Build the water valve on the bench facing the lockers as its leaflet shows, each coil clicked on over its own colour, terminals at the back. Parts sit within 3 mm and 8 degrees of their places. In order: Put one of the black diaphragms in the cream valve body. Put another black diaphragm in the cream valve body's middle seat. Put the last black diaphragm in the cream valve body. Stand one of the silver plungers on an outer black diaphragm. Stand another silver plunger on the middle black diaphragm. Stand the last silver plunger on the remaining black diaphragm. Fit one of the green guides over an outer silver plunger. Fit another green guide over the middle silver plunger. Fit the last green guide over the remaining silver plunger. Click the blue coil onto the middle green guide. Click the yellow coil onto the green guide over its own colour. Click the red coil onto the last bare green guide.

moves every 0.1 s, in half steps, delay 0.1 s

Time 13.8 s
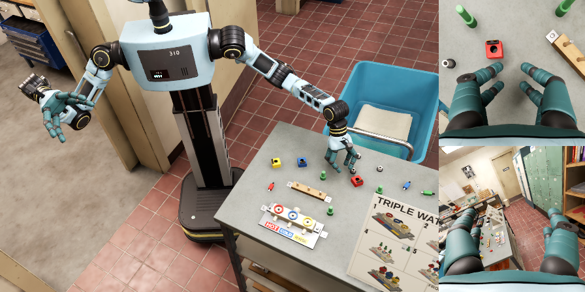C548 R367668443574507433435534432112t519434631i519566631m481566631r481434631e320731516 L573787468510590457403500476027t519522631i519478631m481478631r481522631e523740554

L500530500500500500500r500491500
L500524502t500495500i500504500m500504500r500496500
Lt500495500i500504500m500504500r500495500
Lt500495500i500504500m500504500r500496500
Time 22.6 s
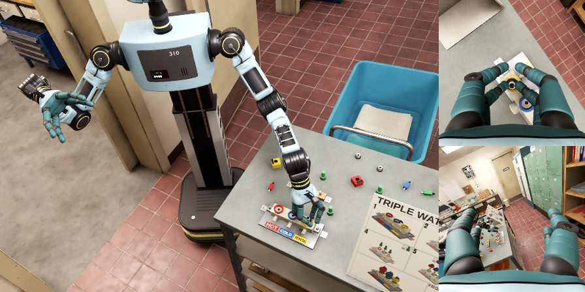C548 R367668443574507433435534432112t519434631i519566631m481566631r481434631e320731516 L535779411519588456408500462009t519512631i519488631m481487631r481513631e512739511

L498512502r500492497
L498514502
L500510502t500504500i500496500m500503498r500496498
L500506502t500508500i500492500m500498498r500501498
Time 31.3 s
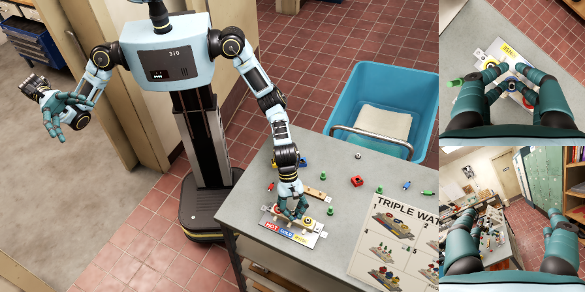C548 R367668443574507433435534432112t519434631i519566631m481566631r481434631e320731516 L522780417507588452401500485008t519513631i519488631m481487631r481513631e514743519

hold
hold
L502498502
Lm500506498
hold
L502498502r500493498
Lm500507497
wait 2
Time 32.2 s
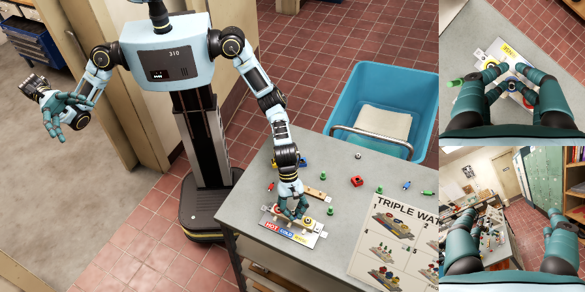C548 R367668443574507433435534432112t519434631i519566631m481566631r481434631e320731516 L522779417507588452401500485008t519513631i519488631m481487631r481513631e514743519

Lr500493498
hold
L500500502
L500502502
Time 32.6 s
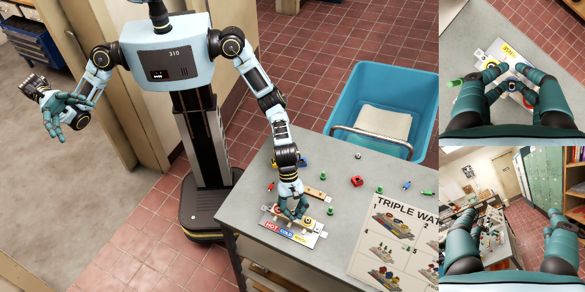C548 R367668443574507433435534432112t519434631i519566631m481566631r481434631e320731516 L522779417507588452401500485008t519513631i519488631m481488631r481513632e514743519

L500506502
L500510502r500492497
L500510502
L499508504
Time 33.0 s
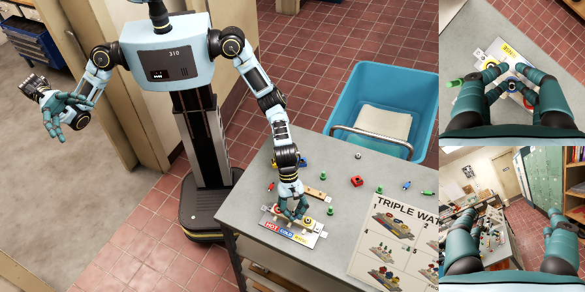C548 R367668443574507433435534432112t519434631i519566631m481566631r481434631e320731516 L522781417507588452401500485008t519513631i519488631m481488631r481513632e513743519

L499506504t500508499i500492500m500498498r500501497
Lm500497498r500502497
L500502502t500506500m500496499r500504498
Lm500496499r500504499
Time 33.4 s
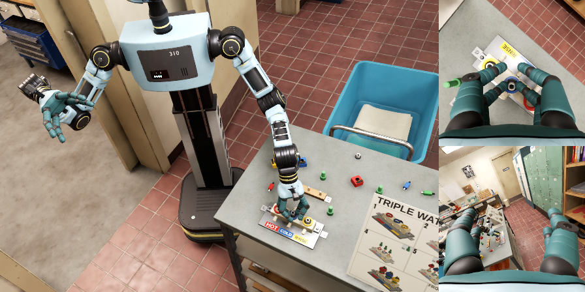C548 R367668443574507433435534432112t519434631i519566631m481566631r481434631e320731516 L522782417507588452401500485021t519519631i519482631m481485630r481514629e513743520

Lm500496501r500505501
Lm500497501r500504502
hold
hold
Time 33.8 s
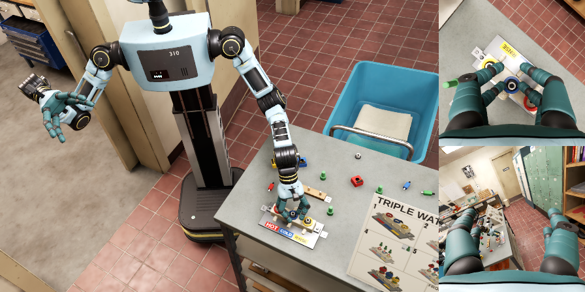C548 R367668443574507433435534432112t519434631i519566631m481566631r481434631e320731516 L522782417507588452401500485024t519520631i519480631m481481630r481520631e513743519

L505482507500498500500t500502500i500498501m500497501r500502501
L514468516500496500500i500498500r500502500
L540462537500490500500
L566468563500484500500
L586476582500480500500e536494563
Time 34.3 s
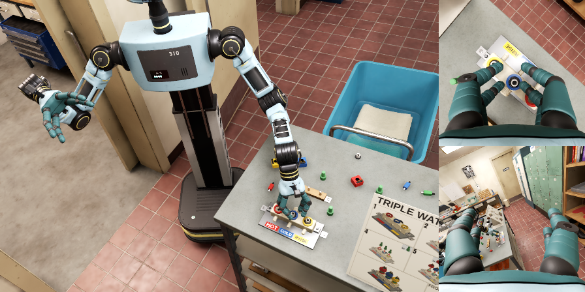C548 R367668442574507433435534432112t519434631i519566631m481566631r481434631e320731516 L526778420509588453402500482027t519522631i519478631m481479631r481522631e516743523

L599486592502476500500
L604492596502476500500
L604496598502474500500
L604498598502474500500
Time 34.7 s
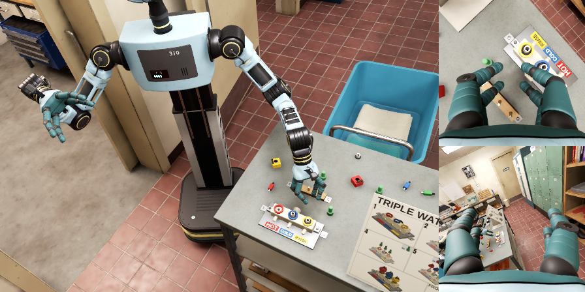C548 R367668443574507433435534432112t519434631i519566631m481566631r481434631e320731516 L542775435514588454405500470028t519522631i519478631m481478631r481522631e521742535

L604500600502474500500
L606500601502474500500
L606500601502474500500
L606500601502474500500
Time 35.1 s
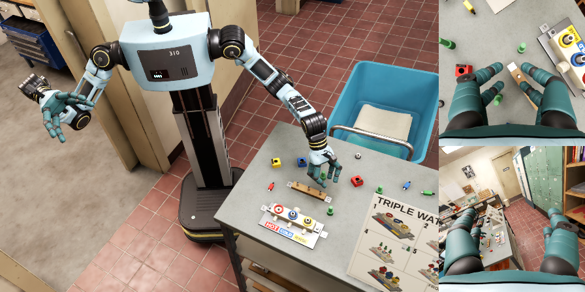C548 R367668443574507433435534432112t519434631i519566631m481566631r481434631e320731516 L559775450520588457410499457028t519522631i519478631m481478631r481522631e522741546

L606500601504474499500e510486546
L606502601504474499500e511486542
L606504601502474500500e509486536
L604512600502474500500e506488529
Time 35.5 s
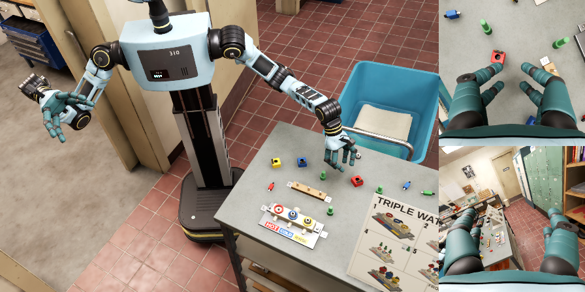C548 R367668443574507433435534432112t519434631i519566631m481566631r481434631e320731516 L576776466525589462417500444028t519522631i519478631m481478631r481522631e523739553

L598520596502476500500
L586530586502478500500
L570540570502480500500
L546542546502486498500
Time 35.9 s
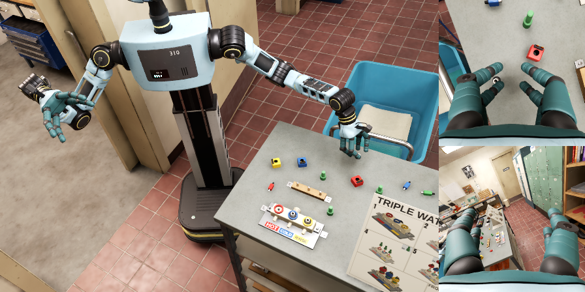C548 R367668443574507433435534432112t519434631i519566631m481566631r481434631e320731516 L592779481529589466425499434028t519522631i519478631m481478631r481522631e524738556

L525538527502490498500
L510526513
hold
hold
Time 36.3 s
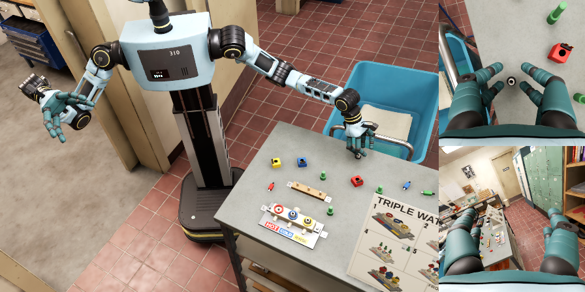C548 R367668442574507433435534432112t519434631i519566631m481566631r481434631e320731516 L596785485531590468428500430028t519522631i519478631m481478631r481522631e524738555

L498500502
hold
hold
hold
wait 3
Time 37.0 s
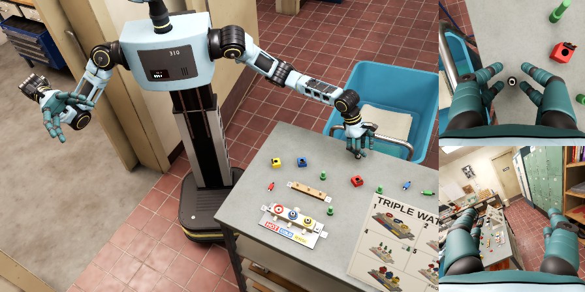C548 R367668443574507433435534432112t519434631i519566631m481566631r481434631e320731516 L596785485531590468428500430028t519522631i519478631m481478631r481522631e523738555

L498510500498498500500
L498520500
L498530500
L498534502t500494500i500505500m500505500r500495500
L500530502i500510500r500490500
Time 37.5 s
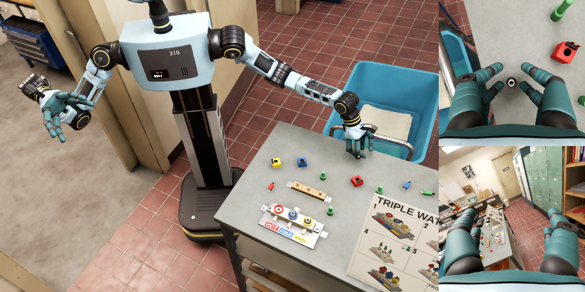C548 R367668443574507433435534432112t519434631i519566631m481566631r481434631e320731516 L596789485531589468429500430028t519522631i519478631m481478631r481522631e523739554

L498522502t500494500i500504500m500505500r500496500
Lt500494500i500505500m500505500r500495500
Lt500499500i500501500m500501500r500499500
Lt500496498i500507498m500506498r500493498
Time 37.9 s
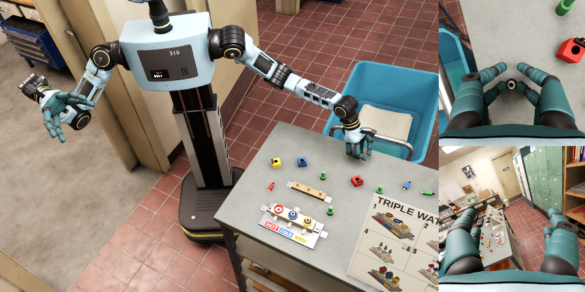C548 R367668443574507433435534432112t519434631i519566631m481566631r481434631e320731516 L596793485532589468429500430013t519514631i519485631m481484631r481515631e522740554

L500500502t500499500i500502500m500503500r500498500
Lt500496499i500504499m500505499r500496499
Lt500494498i500506497m500509497r500492497
Lt500492497i500510496m500513495r500488495
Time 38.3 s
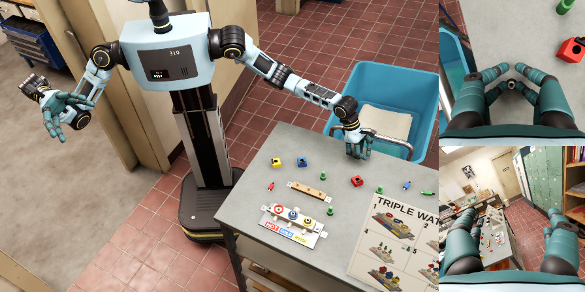C548 R367668443574507433435534432112t519434631i519566631m481566631r481434631e320731516 L596793485532589468429500430006t519511630i519489630m481486631r481513631e522740554

Lt500502501i500498501m500501500r500499500
L498488502t500505502i500495503
L498472502500502500500r500499501
L485450492500506500500m500502500
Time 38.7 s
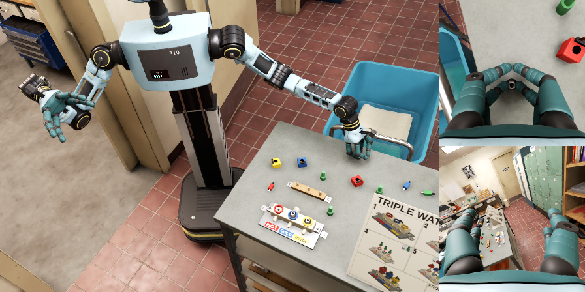C548 R367668443574507433435534432112t519434631i519566631m481566631r481434631e320731516 L596792485532589468429500430005t519511631i519490630m481486631r481514631e522740554

L465432477500514500500e508490513
L441428458500520500500e507492511
L419436443500524502500m500503499r500497499
L402452433500524502500
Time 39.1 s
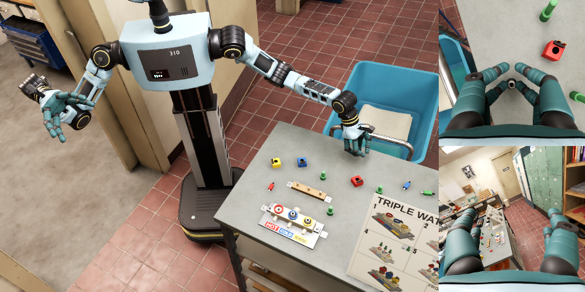C548 R367668443574507433435534432112t519434631i519566631m481566631r481434631e320731516 L590782480529589466424500435008t519512631i519488631m481486632r481514632e523739556

L393464426500526502500
L387476423500526502500m500504499
L385484421500526502500r500496498
L385490421500526500500e497508473
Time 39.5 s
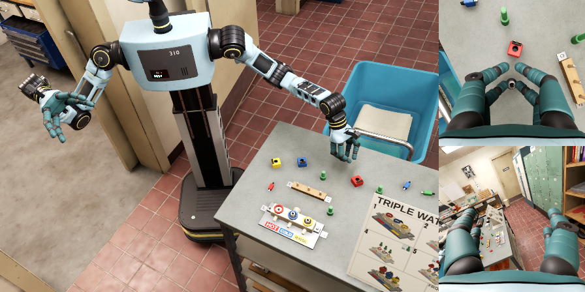C548 R367668442574507433435534432112t519434631i519566631m481566631r481434631e320731516 L573776468524590462416500446008t519512631i519488631m481487632r481514632e521740554

L385494421500526500500e500508470
L385496421500526502500m500504498
L385498423500528502500
L385498423498528502500r500496498
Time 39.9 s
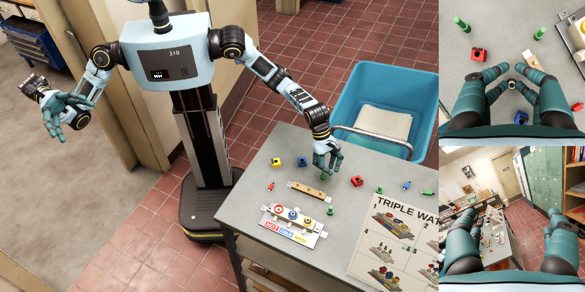C548 R367668443574507433435534432112t519434631i519566631m481566631r481434631e320731516 L555776455519590460409500458008t519512631i519488631m481487632r481513631e521742548

L385498421498528502500m500505498
L385498421498526502500r500495498
L385498421500526502500
L385498423500526502500
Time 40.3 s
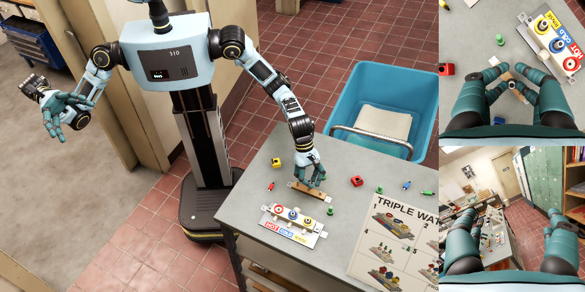C548 R367668443574507433435534432112t519434631i519566631m481566631r481434631e319731516 L536776442512590457404500472008t519512631i519488631m481487631r481513631e519744539

L387500423500526500500
L394502428498524500500e479502433
L407506438498522500500
L428512452498518502500m500505498r500494498
